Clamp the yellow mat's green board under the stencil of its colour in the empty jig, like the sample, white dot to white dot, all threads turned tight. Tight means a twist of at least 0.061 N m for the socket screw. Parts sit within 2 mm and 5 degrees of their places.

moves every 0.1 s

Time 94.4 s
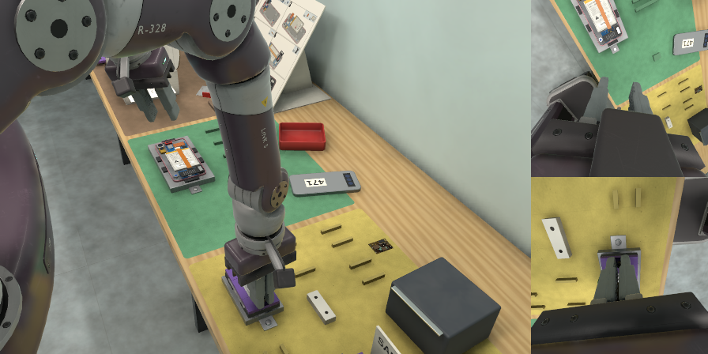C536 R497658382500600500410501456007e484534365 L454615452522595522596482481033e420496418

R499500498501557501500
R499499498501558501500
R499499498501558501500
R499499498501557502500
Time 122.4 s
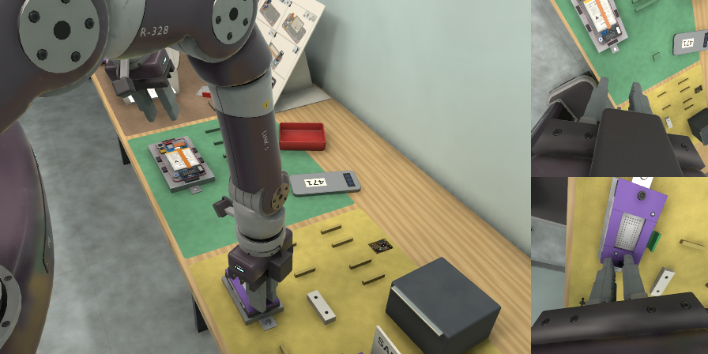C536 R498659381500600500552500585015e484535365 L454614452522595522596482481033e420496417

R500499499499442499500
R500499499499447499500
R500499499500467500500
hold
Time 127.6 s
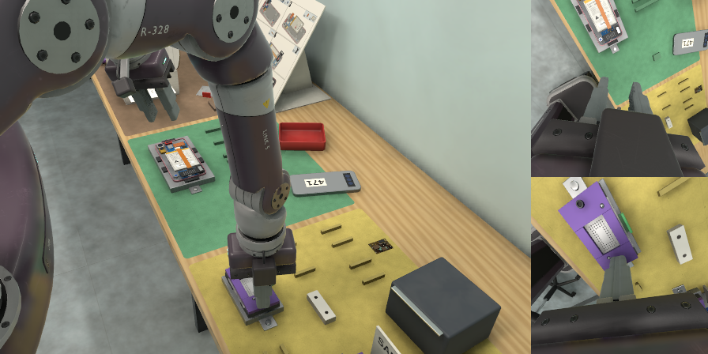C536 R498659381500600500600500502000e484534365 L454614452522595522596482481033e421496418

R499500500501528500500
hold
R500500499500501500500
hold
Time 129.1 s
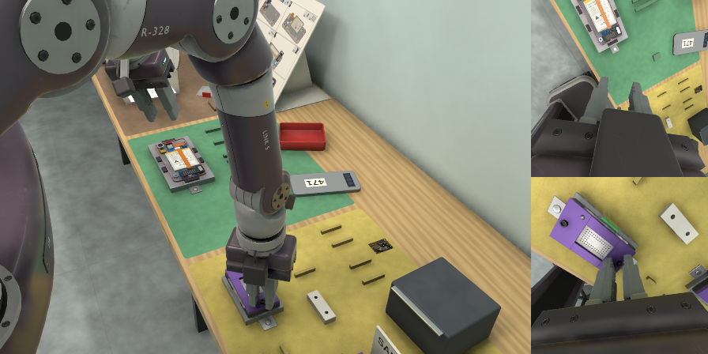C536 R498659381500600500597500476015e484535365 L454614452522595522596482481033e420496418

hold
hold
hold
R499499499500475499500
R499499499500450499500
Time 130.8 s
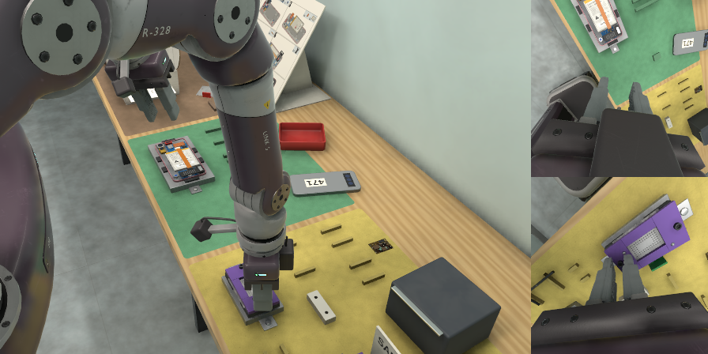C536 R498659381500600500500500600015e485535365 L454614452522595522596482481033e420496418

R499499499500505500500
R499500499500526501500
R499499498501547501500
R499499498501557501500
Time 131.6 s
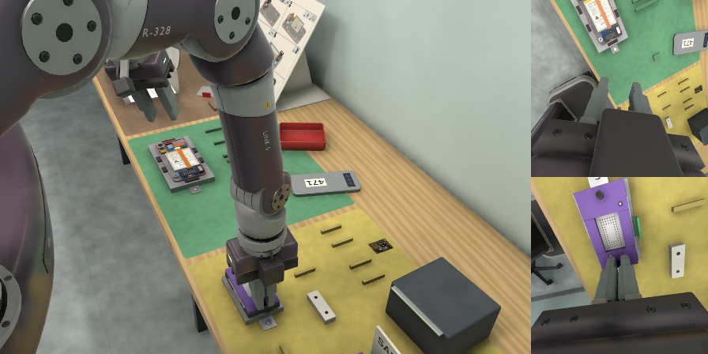C536 R498659381500600500596500528006e485535365 L454614452522595522596482481033e420496417

R500499499501553500500
R500499499501532501500
R500499500500511500500
hold
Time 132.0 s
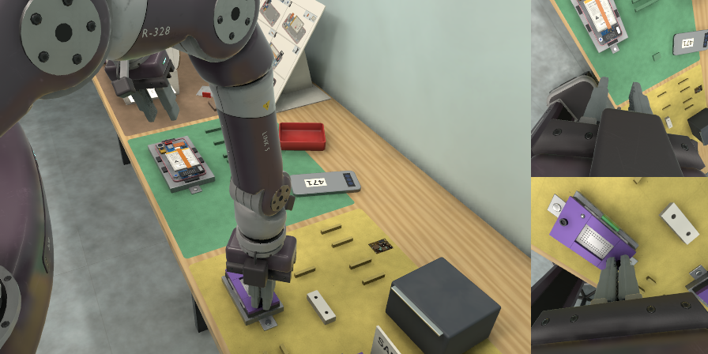C536 R497659381500600500597500476007e484535366 L454614452522595522596482481033e420496418

hold
R500499500501506500500
R500499500501513500500
R500499499501516500500
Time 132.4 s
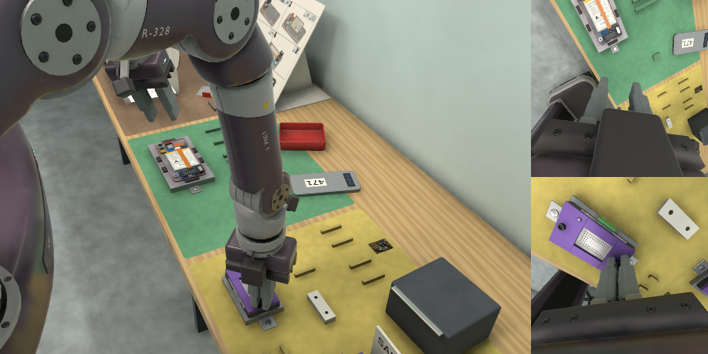C536 R497659381500600500594500467007e484535366 L454614452522595522596482481033e421496418

R500499499500515500500
R500499499500509500500
hold
hold
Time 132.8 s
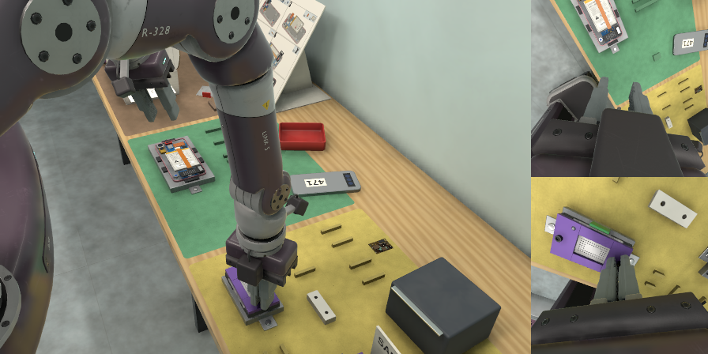C536 R498659382500600501588500453007e485535365 L454614452522595522596482481033e420496418

hold
R500499498500499499517
hold
R500500499500500500500
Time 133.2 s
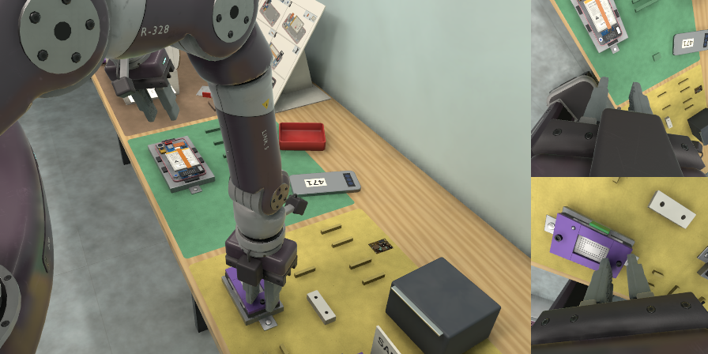C536 R498659381501600501589500454024e484534365 L454614452522595522596482481033e420496418

hold
hold
hold
R499496499500500500540
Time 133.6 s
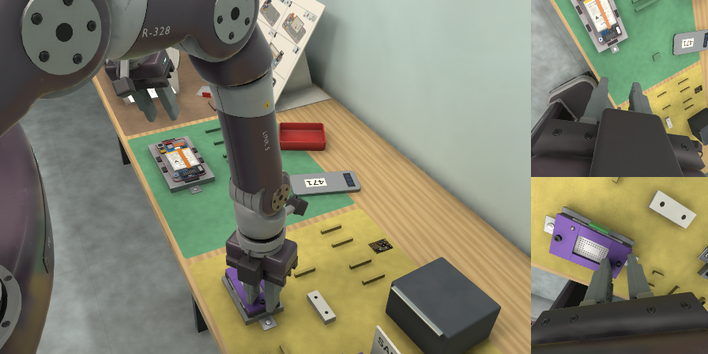C536 R498659381500600500589500454025e484535365 L454614452522595522596482481033e420496417

R499492499500500500540
R499487499500499500532
R499484498501496499500
R498485499506486494500
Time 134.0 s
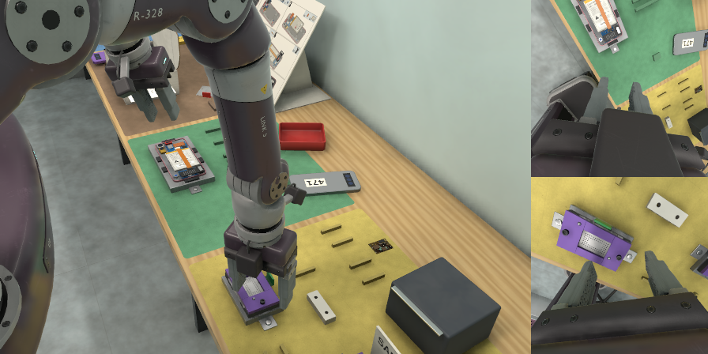C536 R498653381502600503591499459070e484530365 L454615452522595522596482481033e420496418

R496486500509475490500
R493487499509466486500e492486496 Le499500500
R492488498508462484500
R492488497504458484500
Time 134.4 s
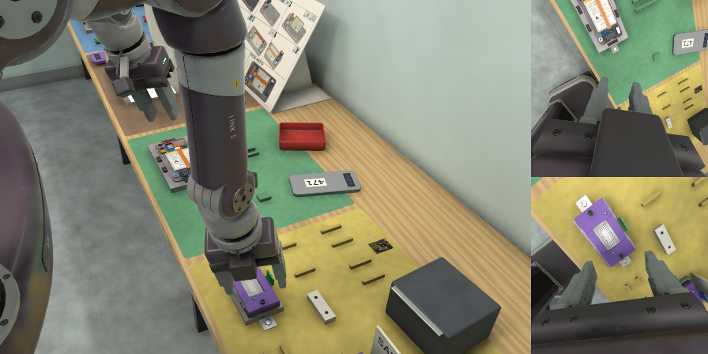C536 R495648381517596521598481511070e480524362 L454614452522595522596482481033e420496417

R490489496499457485500
R490489495494456486500
R489488494491455487500
R488488494490454488500
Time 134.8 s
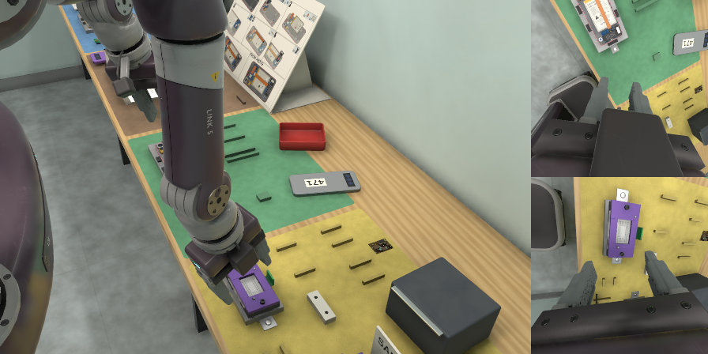C536 R490643379520595525562468571070e477519361 L454615452522595522596482481033e421496418

R488488494490454489500
R488489494490455489500
R489488495491455488500
R490488496491455488500
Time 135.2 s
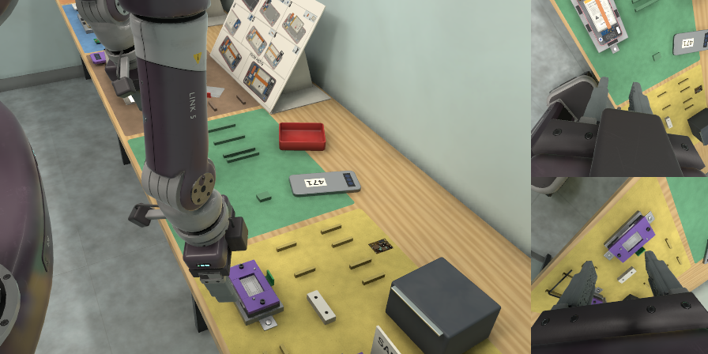C536 R486638377518595525495475597070e474514360 L454615452522595522596482481033e421496418

R491489496492456489500
R491491496494465491500
R492494494496476493500
R495497495497488497500
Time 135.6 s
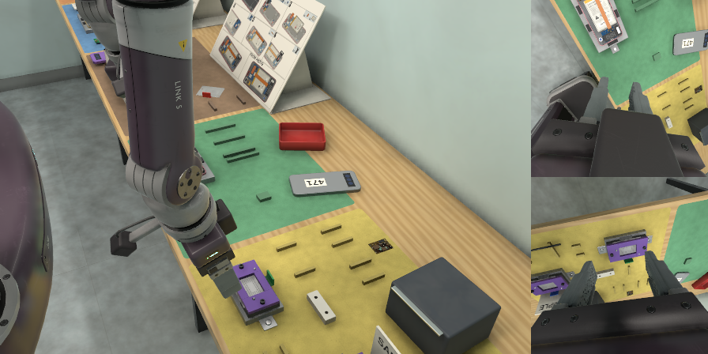C536 R482635375517595526449486585070e471510358 L454614452522595522596482481033e421496418

hold
R499499499500500500500
hold
hold
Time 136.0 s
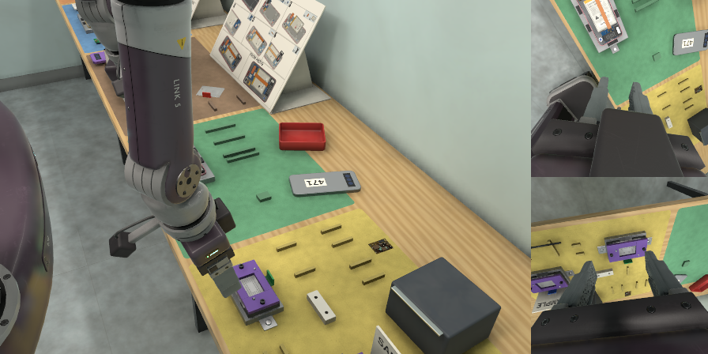C536 R482634375517595525448487584070e471510358 L454614452522595522596482481033e421496418

hold
hold
hold
hold
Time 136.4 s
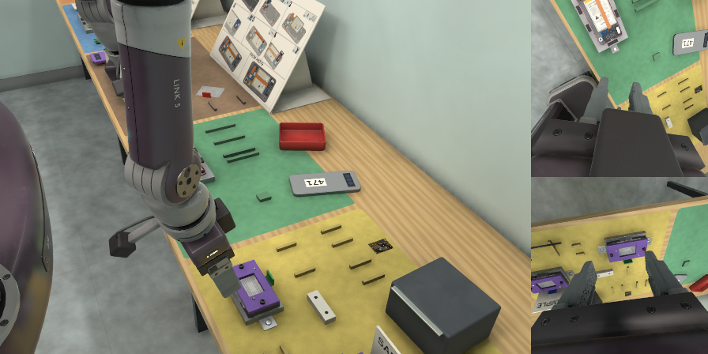C536 R482634375517595525448487584070e471510358 L454614452522595522596482481033e421496418

done
